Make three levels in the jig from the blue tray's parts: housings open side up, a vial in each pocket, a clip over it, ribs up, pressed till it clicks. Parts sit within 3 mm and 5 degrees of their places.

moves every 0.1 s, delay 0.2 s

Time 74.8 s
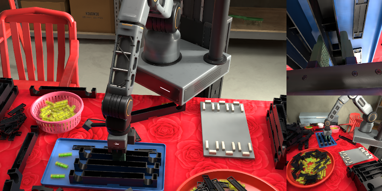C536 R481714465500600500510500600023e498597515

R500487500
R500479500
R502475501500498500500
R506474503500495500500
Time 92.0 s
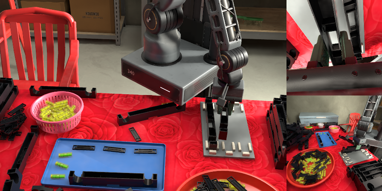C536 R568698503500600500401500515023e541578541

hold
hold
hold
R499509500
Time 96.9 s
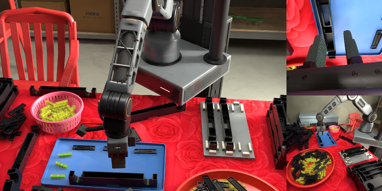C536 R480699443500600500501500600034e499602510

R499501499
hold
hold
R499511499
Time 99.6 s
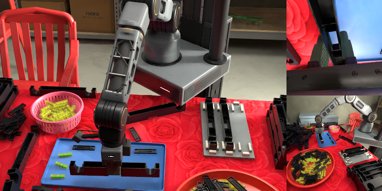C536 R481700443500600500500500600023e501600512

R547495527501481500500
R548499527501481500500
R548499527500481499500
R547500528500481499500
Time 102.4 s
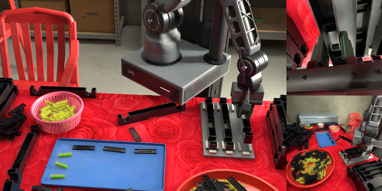C536 R582703502500600500400500509023e551584537

R499515500
R500511500
R500508500
R500505500
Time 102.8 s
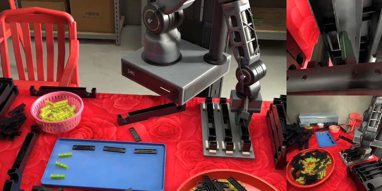C536 R582711502500600500400500508023e553588534

hold
hold
R500501500500500500511
hold
hold
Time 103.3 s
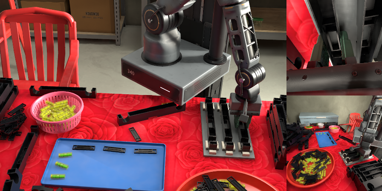C536 R582712502500600500400500508023e554589533

hold
R500500500
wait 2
R500492500
R498483500
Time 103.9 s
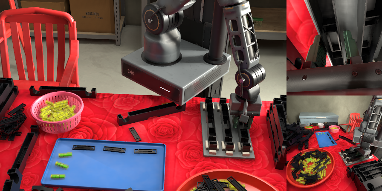C536 R582712501500600500400500508034e554589533

R490474498500502500500
R480469496500504500500
R465475492500508500500
R453486489500512500500
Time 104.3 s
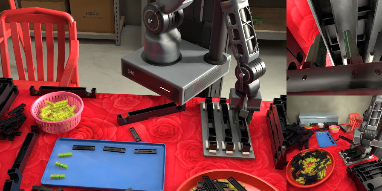C536 R579704501500600500401500510034e547582538

R448494488500513500500
R447498488500513501500
R447500487500514501500
R446500487500514500500
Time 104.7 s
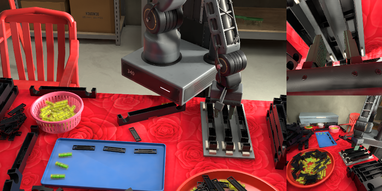C536 R559698496501600500404501528034e535577538

R446500488500514501500
R446500488500514501500
R446501488500514501500
R446501487500513501500
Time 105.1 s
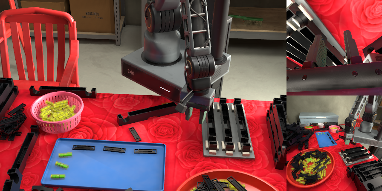C536 R536698491501600500412500547034e524576535

R447500487500513501500
R446500487500514501500
R446501488500514501500
R446501488500514501500
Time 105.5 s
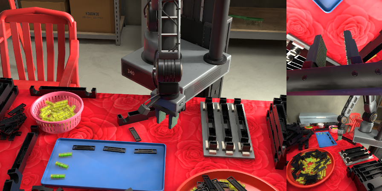C536 R512698485501600500424500565034e513578533

R446500487500514501500
R446500487500514500500
R446501488500514500500
R446501488500513501500
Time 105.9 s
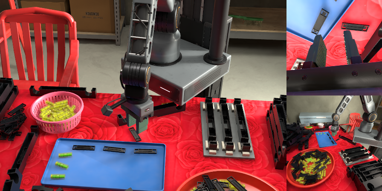C536 R489698480501600500439500579034e502581529

R447500487500513501500
R447501487500514501500
R446503488500514501500
R448506488500514501500
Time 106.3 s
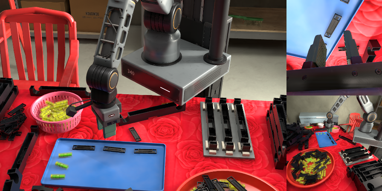C536 R465698475501600500457500590034e491588526

R455511489499514501500
R464515492499513500500
R478515495500510500500
R490513497500507501500
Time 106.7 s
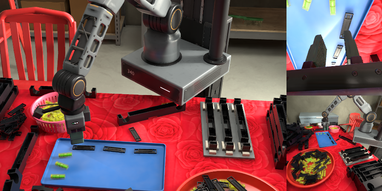C536 R444701470500600500477500597034e480598522

R498507499
hold
hold
hold
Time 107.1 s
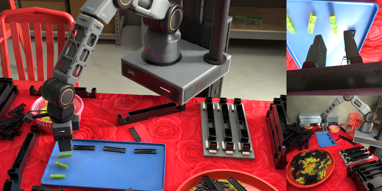C536 R440706469500600500486500599034e478601521

R498500500500501500490
R497501500
R496509500
R496516500
R497519500500501500500
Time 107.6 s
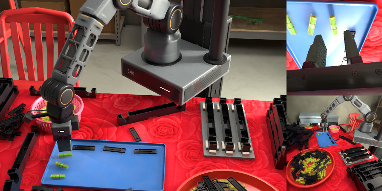C536 R439706469500600500486500599034e478602521

R498518500
R498513500
R499507500
hold
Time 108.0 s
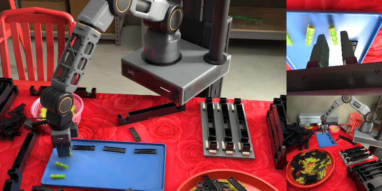C536 R438714469500600500487500599024e476607519

hold
hold
R500500500500500500485
hold
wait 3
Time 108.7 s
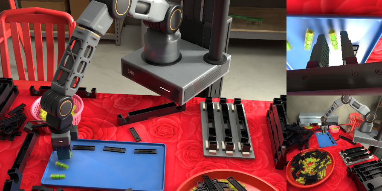C536 R438715469500600500487500599024e475608518

hold
hold
hold
R500496500500500500497
R500489500
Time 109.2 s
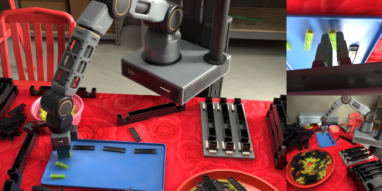C536 R438715469500600500487500599011e475608518

R504478501500497500500
R511467503500493500500
R522464506500489500500
R534469510500487500500
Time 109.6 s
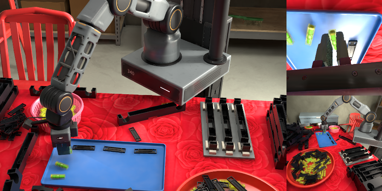C536 R439708469500600500484500599011e478601521

R543479512500486500500
R548488514500485499500
R550494515501485499500
R550498515501486500500
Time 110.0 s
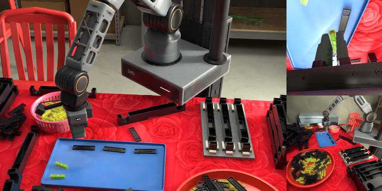C536 R455696474499600499465500594011e489587528

R550500514500486500500
R551501514500486499500
R551501515500485499500
R550500515500485500500
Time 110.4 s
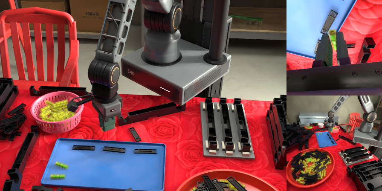C536 R477695480500600500445500583011e500580532

R551500514501486500500
R551501514501486499500
R551501515500485499500
R551500515500485499500
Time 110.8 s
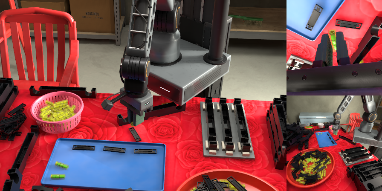C536 R500695487499600500428499569011e511576536

R551500515500486499500
R551500514500486500500
R551501514500485500500
R551502514500485499500
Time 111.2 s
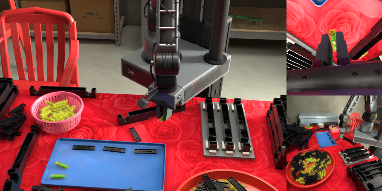C536 R522695494500600500414500552011e520574540

R551504514500486499500
R551507514501486499500
R544513513501485499500
R533521509500485499500
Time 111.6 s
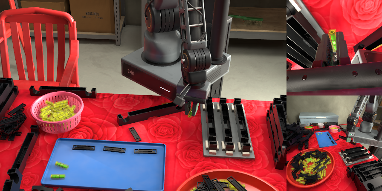C536 R544697500499600500405499531011e530574541

R521523505500488499500
R509518502500491499500
R502511500500494499500
hold
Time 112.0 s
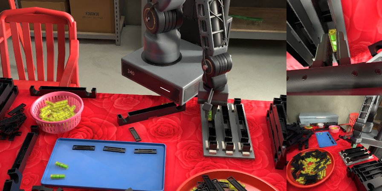C536 R556705504500600500401500512011e538579536

R500501500500500500500
hold
hold
R501499500
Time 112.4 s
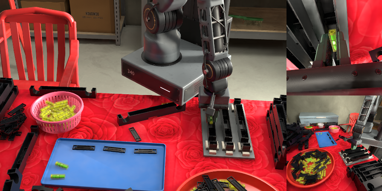C536 R556707504500600500400500508011e539580535

hold
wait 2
R499501500
hold
hold
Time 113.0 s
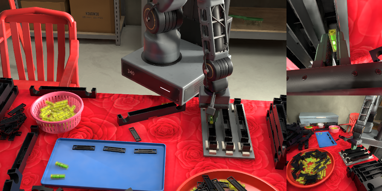C536 R557707504500600500400500508011e539580535

hold
R500499501
hold
hold
hold
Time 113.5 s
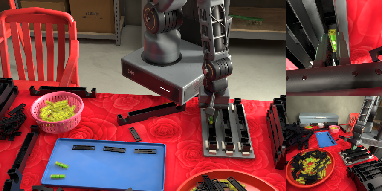C536 R556707504500600500400500508011e539580535

R500501500
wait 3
R500499500
R501498500
R500499500
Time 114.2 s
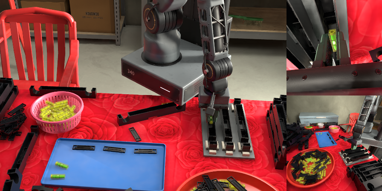C536 R556707504500600500400500508011e539580535

R500501500
hold
hold
hold
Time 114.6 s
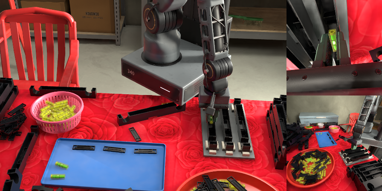C536 R557707504500600500400500508011e539580535

R500500500500500500505
hold
hold
hold
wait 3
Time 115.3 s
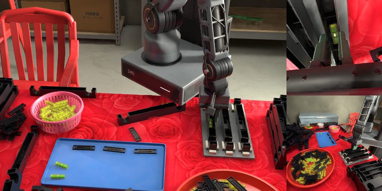C536 R557707504500600500400500508016e539580535

hold
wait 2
R499493500500502500508
R496487498500504500500
R484483494500509500500
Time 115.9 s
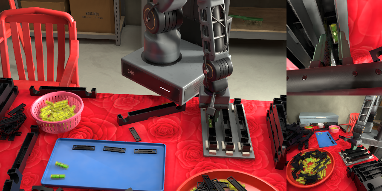C536 R557706504500600500400500509016e538579536

R471483489500514500500
R462487486500517500500
R458493484500518500500
R457497484500519501500
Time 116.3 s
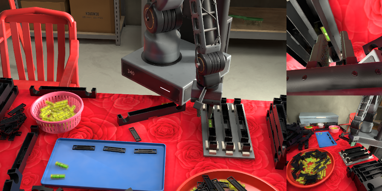C536 R545699499501600500404501528024e530575539

R457498483500519501500
R456499483500518500500
R456500483500518500500
R456501483500518501500
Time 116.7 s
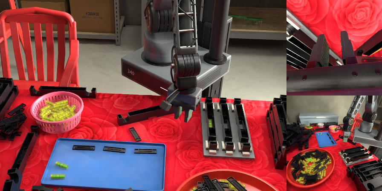C536 R527698492501600500416501554024e521576536

R456501483500518501500
R456500484500519501500
R456500484500519501500
R457500483500518501500
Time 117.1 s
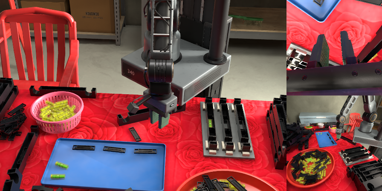C536 R507698485501600500435500576024e512578533

R457501483500518500500
R456500483500518500500
R456500483500518501500
R457500483500518501500
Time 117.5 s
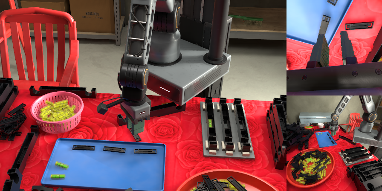C536 R488698477501600500458500591024e503582528

R457500484500519500500
R457500484499519500500
R457501484499518501500
R457501483500518501500
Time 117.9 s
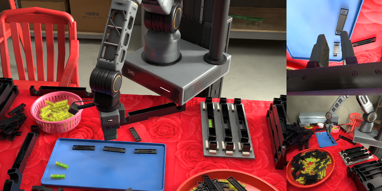C536 R469698470501600500486500599024e494588525

R457501483500518500500
R457504484500518500500
R459507485500518501500
R465511486500518501500
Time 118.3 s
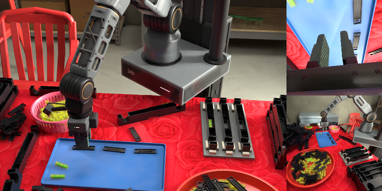C536 R450699463501600500514500599024e485597520

R472514489500517500500
R483513494499513500500
R493510497499509501500
R498505499
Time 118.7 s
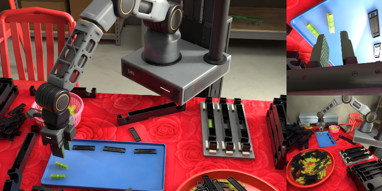C536 R438704458501600500538500593024e478608517

R500502499500501500500
hold
hold
R500509500
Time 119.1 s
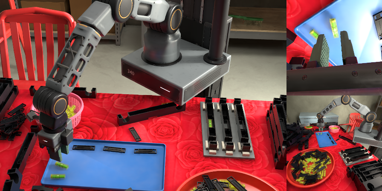C536 R437706458500600500541500591024e477609516

R500517500
R501520500
R501518499
R500513499
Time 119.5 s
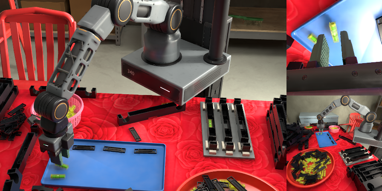C536 R437712458500600500541500591024e476613515

R500507500
R500502501
hold
hold
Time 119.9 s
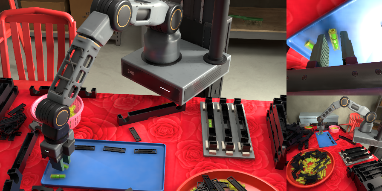C536 R437715458500600500541500591024e476615514

R500500500500501500485
hold
hold
hold
hold
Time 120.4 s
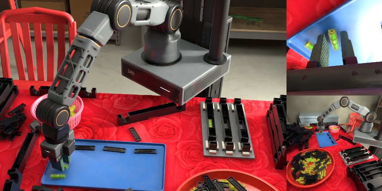C536 R437715458500600500542500591024e476615514

hold
R500499500
R500493500500499500500
R501484500500498500497
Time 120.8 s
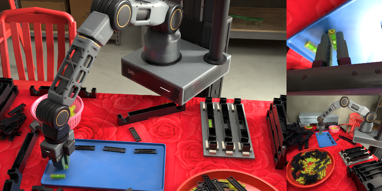C536 R437715458500600500542500591011e476615514

R507471502500494500500
R516462506500488500500
R529465510500484500500
R541474514500482500500
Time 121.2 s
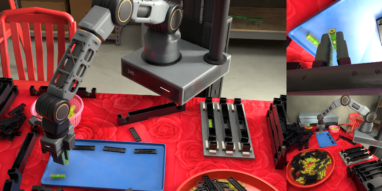C536 R439706458500600500536500593011e479605517

R547485516500482500500
R550492517501481500500
R551497517501481500500
R551499517500481500500
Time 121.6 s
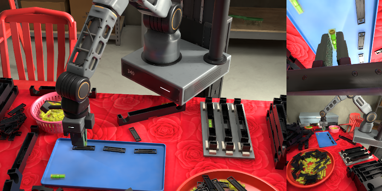C536 R458696465500600499509501600011e491591523

R551500518500481499500
R551500518501482499500
R552501517501481500500
R552501517500481500500
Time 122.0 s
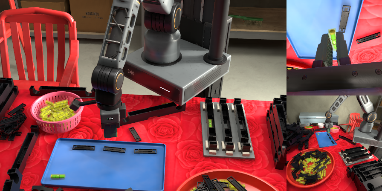C536 R480695472500600499480500598011e502583528

R551500517500481499500
R551500517500481499500
R551500517500481499500
R551500517501482500500
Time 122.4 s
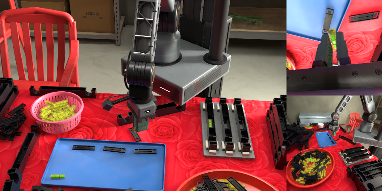C536 R503695480500600500452500588011e512578532

R552500518501482500500
R552501517500481499500
R552500517500481499500
R552500517500481499500
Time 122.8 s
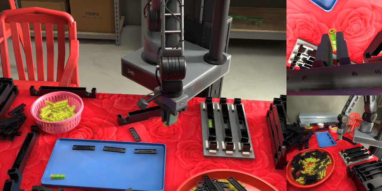C536 R526695488499600500430500571011e522576537

R552501517500481499500
R551502517500481499500
R551505517501481500500
R550510516501481500500
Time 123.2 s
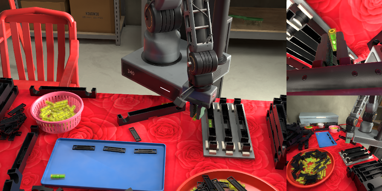C536 R548696496500600500412500547011e532575540

R541518513500481499500
R528523509500483499500
R514521505500486499500
R505515501500490499500
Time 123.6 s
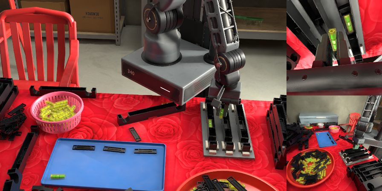C536 R567701502499600500402499520011e543580538

R501507500
hold
R500500500500500500500
hold
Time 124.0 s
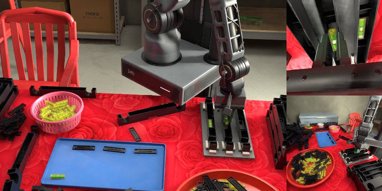C536 R569707503500600500400500509011e545582536

hold
R500499500
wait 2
R500501500
hold
